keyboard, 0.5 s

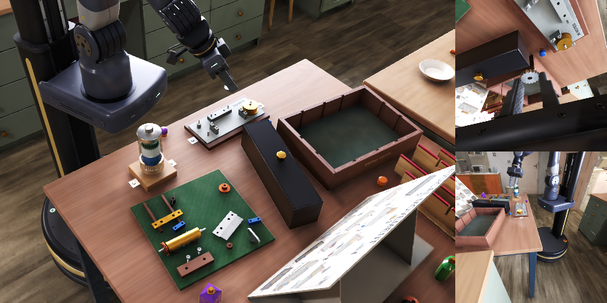R 45 710 931, 53 85 6, -25 9 96, 26. Base. Camera 1745, 4 72 70, 100 -5 0

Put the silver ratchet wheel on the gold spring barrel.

> d54 f62 w86 i3 q8 j4 x26
